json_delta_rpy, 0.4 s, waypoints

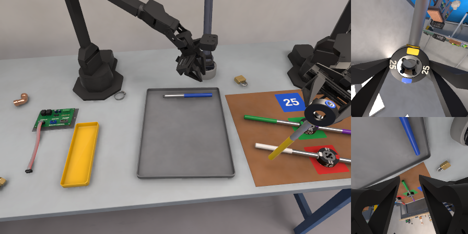R 193 -38 138, 7 50 -86, -91 38 15, 33. L 502 187 274, 75 -66 1, 63 71 -32, 59. Camera 839 -132 647, -67 -1 -75, 2 100 -2

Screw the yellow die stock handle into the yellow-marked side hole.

{"right": {"position": {"x": -25.4, "y": -16.6, "z": -62.8}, "rotation": {"roll": -5.5, "pitch": -8.1, "yaw": 22.6}}, "left": {"position": {"x": -15.3, "y": -17.1, "z": -26.5}, "rotation": {"roll": 14.3, "pitch": -12.3, "yaw": -0.4}, "grip": 0.75}}
